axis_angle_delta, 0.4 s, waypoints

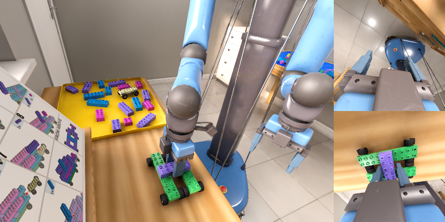R 506 70 52, 0 0 -100, -39 -92 0, 41. L 295 261 94, 0 0 -100, 0 -100 0, 94. Base. Camera 773 261 472, -61 -55 -57, -70 71 7

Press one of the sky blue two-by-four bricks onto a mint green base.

right position: -0.9 -4.6 2.5; rotation: 0.05 -0.05 1.00 2.6
left position: 0.0 0.0 0.0
base: 0.0 0.0 0.0
